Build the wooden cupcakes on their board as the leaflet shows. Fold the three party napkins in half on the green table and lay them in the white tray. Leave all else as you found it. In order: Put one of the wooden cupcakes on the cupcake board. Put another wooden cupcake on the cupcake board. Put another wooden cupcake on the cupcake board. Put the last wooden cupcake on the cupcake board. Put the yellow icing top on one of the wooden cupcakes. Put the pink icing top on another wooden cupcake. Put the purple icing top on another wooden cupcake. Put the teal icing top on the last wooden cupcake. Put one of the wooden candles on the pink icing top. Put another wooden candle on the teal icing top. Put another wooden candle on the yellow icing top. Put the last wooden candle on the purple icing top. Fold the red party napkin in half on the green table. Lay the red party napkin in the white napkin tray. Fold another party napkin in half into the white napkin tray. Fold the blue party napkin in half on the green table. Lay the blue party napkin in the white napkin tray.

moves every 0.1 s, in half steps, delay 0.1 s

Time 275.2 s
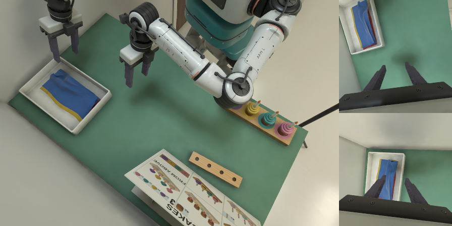C568 R406673378471594482558532575070e442615462 L474672351480597490564521574070e547628316

R585494505505502494500
R583496506504504492500
R583498506505504491500
R576500507505502491500
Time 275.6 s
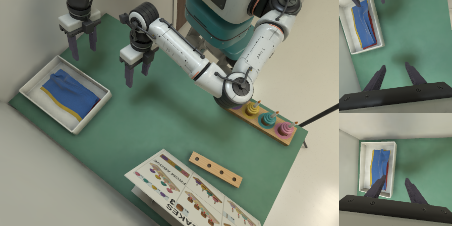C568 R422671378475596486561527575070e443613463 L474672351480597490564521574070e547628316

R566500504505502494500
R547502501
R527502502
R511500501500500497500
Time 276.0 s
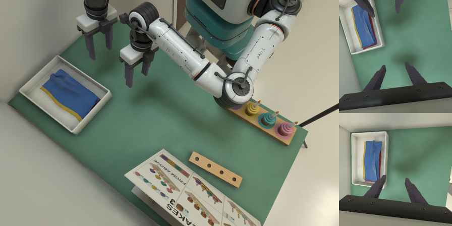C568 R439671380479597490563522574070e443612461 L474672351480597490564521574070e547628316

R503500500
hold
hold
hold
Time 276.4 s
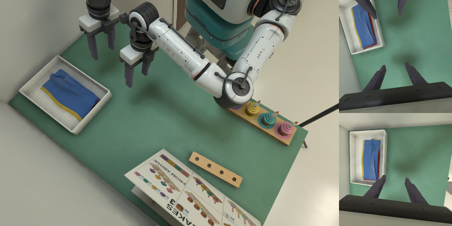C568 R440672380480597490564521574070e443612461 L474672351480597490564521574070e547628316

hold
hold
hold
hold
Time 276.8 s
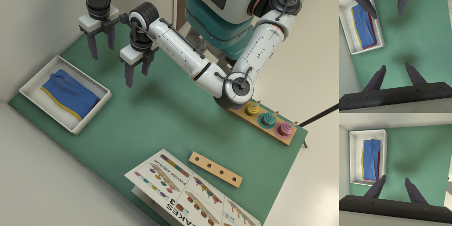C568 R440672380480598490564521574070e443612461 L474672351480597490564521574070e547628316

hold
hold
hold
hold
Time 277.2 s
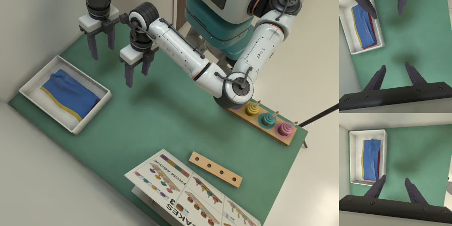C568 R440672380480598490564521574070e443612461 L474672351480597490564521574070e547628316

done
